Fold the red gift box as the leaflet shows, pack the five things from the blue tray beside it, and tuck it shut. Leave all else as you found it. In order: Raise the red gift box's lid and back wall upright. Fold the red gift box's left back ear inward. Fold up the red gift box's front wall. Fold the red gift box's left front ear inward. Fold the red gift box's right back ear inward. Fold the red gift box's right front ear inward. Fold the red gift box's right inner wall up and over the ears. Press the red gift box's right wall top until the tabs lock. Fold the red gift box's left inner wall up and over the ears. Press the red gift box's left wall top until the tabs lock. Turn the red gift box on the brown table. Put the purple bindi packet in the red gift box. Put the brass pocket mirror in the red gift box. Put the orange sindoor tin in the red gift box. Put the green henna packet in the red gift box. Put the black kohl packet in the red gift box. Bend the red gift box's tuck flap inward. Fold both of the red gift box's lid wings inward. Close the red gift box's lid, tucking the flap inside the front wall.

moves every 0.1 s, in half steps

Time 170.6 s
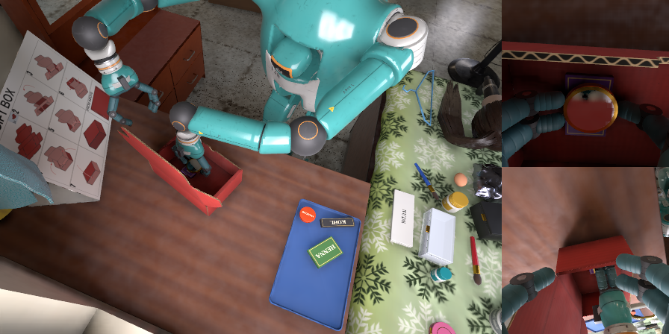C560 R432660384529593477573494567060t500461638i512538639m488538639e427623469 L469697364500600500579500438049t500539638i512473630m488472630e541632349

Lt500504503
Lt500501500m500494504
Lt500500498
L503502499t500504500i500496504m500497504
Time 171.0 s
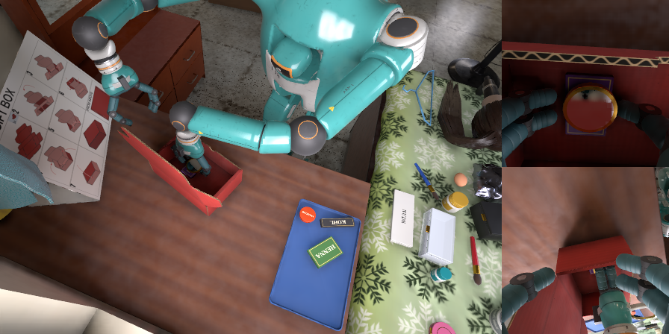C560 R432661384530593477573493567060t500461638i512538639m488538639e427623469 L469697364500600500579499438057t500539638i512465635m488465635e541632349

L503492499t500504503i500496505m500496505e502490492
L501484498t500503503
L498486499t500501502
Lt500499499
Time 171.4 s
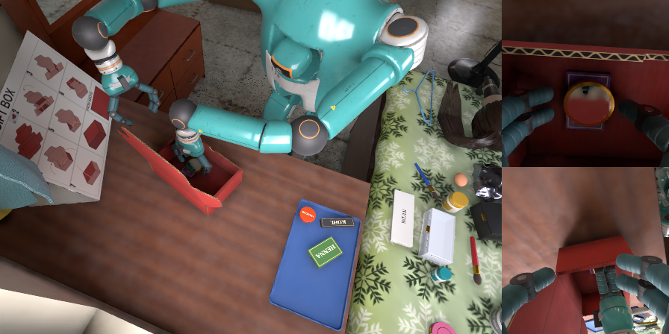C560 R432660384529593477573493568060t500461638i512538639m488538639e427623469 L469695364500600500579500439064t500542641i512461640m488461640e541630347

Lt500497498
Lt500498498
hold
hold
L500490500
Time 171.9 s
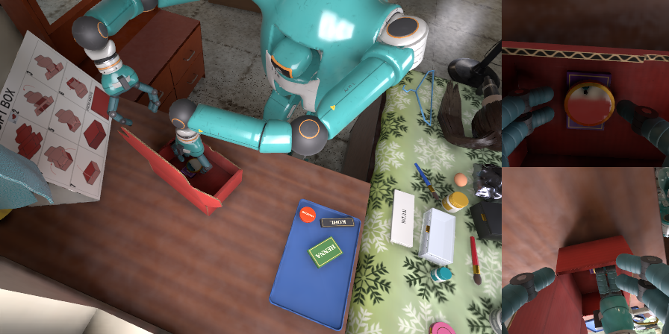C560 R432660384529593477573493568060t500461638i512538639m488538639e427623469 L469694364500600500579500439062t500540639i512461640m488461640e541630347

L500478500
L503458499
L505440496
L508422493
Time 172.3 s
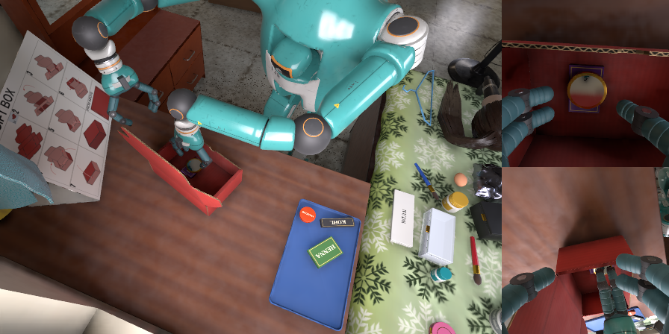C560 R432660384530593477573493568060t500461638i512538639m488538639e427623469 L470684364500600500579500439062t500540639i512461640m488461640e542626345

L511418492
L522424484
L532440481
L536462478
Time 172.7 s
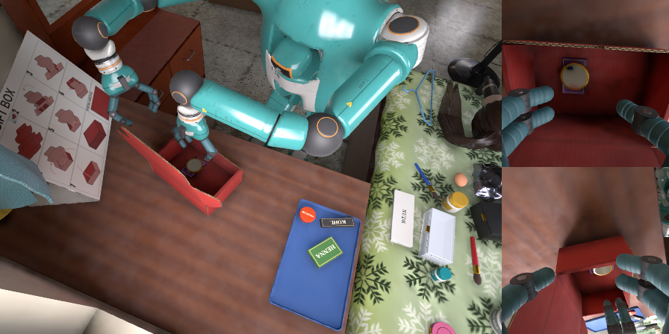C560 R432660384530593477573493568060t500461638i512538639m488538639e427623469 L475669360500600500579500439062t500540639i512461640m488461640e545619340

L533484479
L521496486
hold
hold
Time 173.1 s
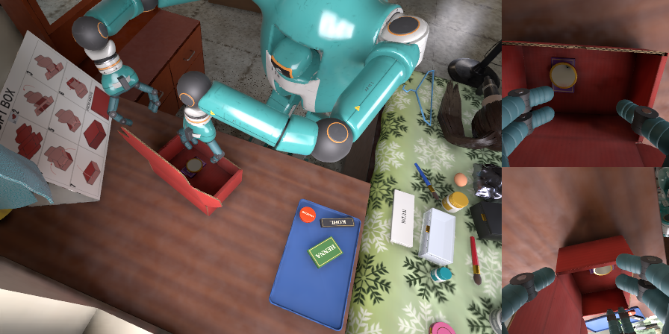C560 R432660384530593477573493567060t500461638i512538639m488538639e427623469 L479668358500600500579500439062t500540639i512461640m488461640e549619336

hold
Lt500502501i500498501m500499501
Lt500510505i500490505m500491505
Lt500523507i500479507m500478507
Lt500528505i500473505m500471505
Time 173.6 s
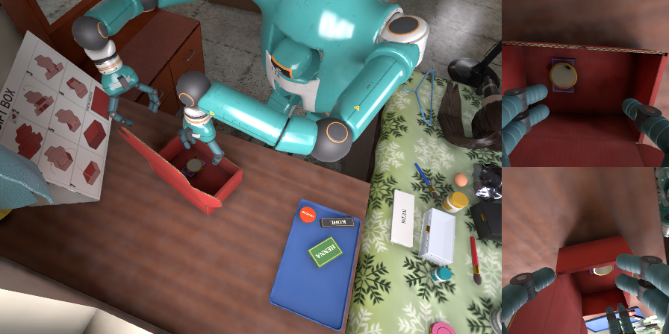C560 R432660384529593477573493568060t500461638i512538639m488538639e427623469 L479668358500600500579500439085t500552644i512450645m488450645e549619337

Lt500522501i500477501m500481502
Li500486499m500487499
Lt500506499
hold
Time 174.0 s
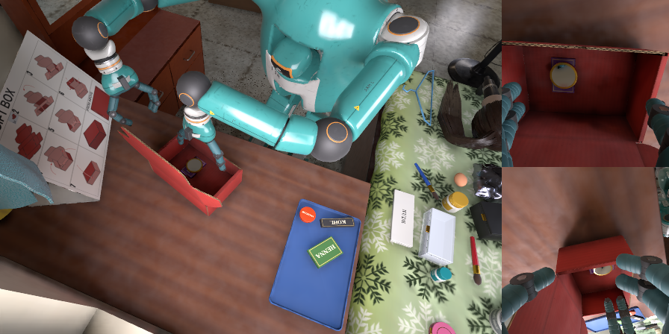C560 R432660384529593477573493568060t500461638i512538639m488538639e427623469 L478668358500600500579500439126t500574645i512426646m488427647e549619337

Li500500501
hold
L508500497500502500500t500490500i500510500m500509500
L522502493500506500500t500487500i500512500m500513500
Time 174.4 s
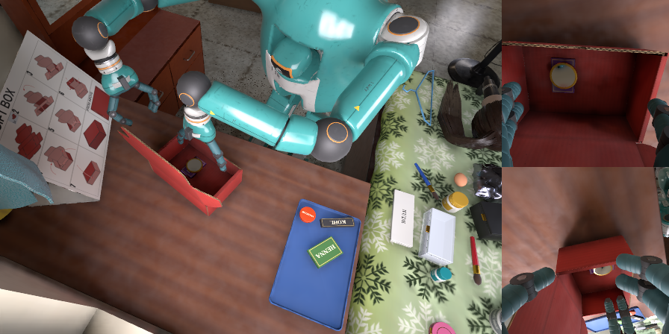C560 R432660384530593477573493567060t500461638i512538639m488538639e427623469 L479668358500600500579500438126t500573646i512429647m488428647e550619336

L543504486500512500500t500488500i500511500m500512500e539500473
L565504477500520500500t500492500i500511500m500511500
L577504472500524500500t500494500i500511500m500512500
L582506472500524500500t500494500i500511500m500512500
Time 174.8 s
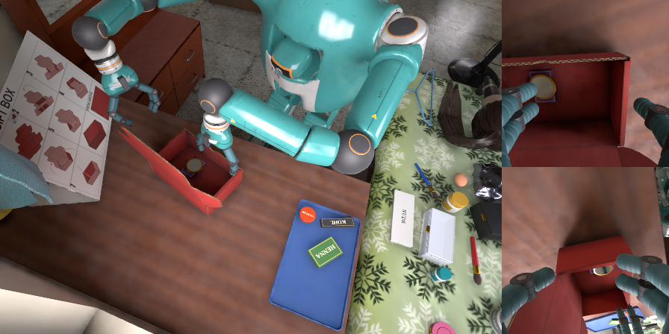C560 R432660384530593477573493568060t500461638i512538639m488538639e427623469 L492668353500600500570500428097t500559646i512444647m488445647e562619329

L582506472501524498500t500494500i500511500m500512500
L582506472501524498500t500493500i500511500m500512500
L582506472500524500500t500492500i500511500m500512500
L582506472498522499500t500492500i500511500m500505500
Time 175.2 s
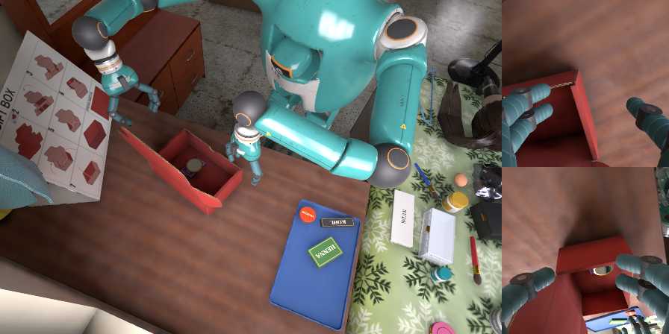C560 R432660384530593477573493568060t500461638i512538639m488538639e427623469 L510670347499600500555501417075t500551646i512458647m488459647e580620322

L581504474499522497500t500491500i500505500m500505500
L581504474501524498500t500491500i500504500m500504500
L582506472500524500500t500491500
L582506472498524499500t500499500i500503500
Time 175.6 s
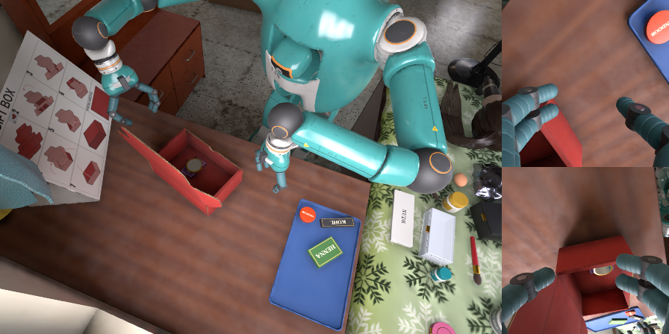C560 R432660384530593477573493568060t500461638i512538639m488538639e427623469 L525670342500600500542500409061t500541646i512463647m488464647e599618320

L579508473499526497500t500496499i500506499m500505499e586474503
L573510472501528498500t500498500i500501500m500501500
L562516471500534500500t500493499i500503499m500503499
L549524469500542500500t500498500i500498500m500498500
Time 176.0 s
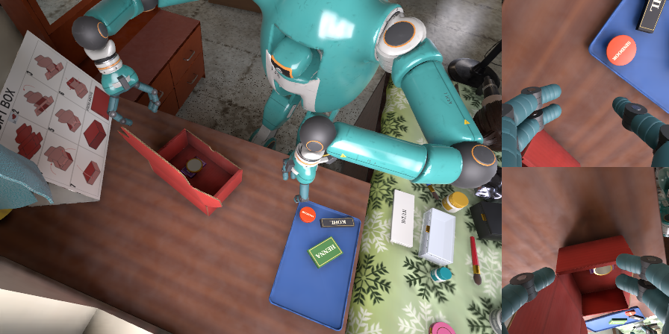C560 R432660384530593477573493568060t500461638i512538639m488538639e427623469 L543673335500600500519500402052t500536645i512467647m488467646e617614321

L540528469498548499500
L536528469498548499500
L536530469498548499500
L536530469498548499500
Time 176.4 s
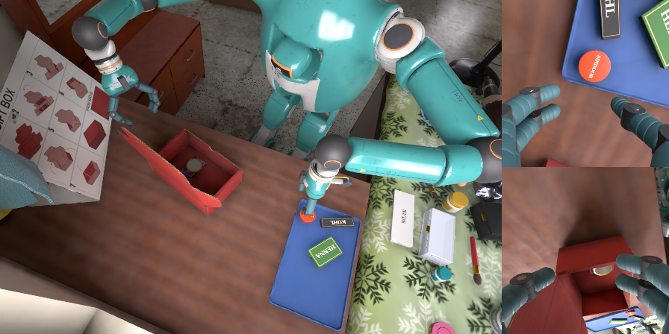C560 R432660384530593477573493567060t500461638i512538639m488538639e427623469 L552679329500600500483500401053t500535645i512466646m488466646e626612324

L531534475500542500500
L520540483500528500500
L511538492498514499500
L504530497
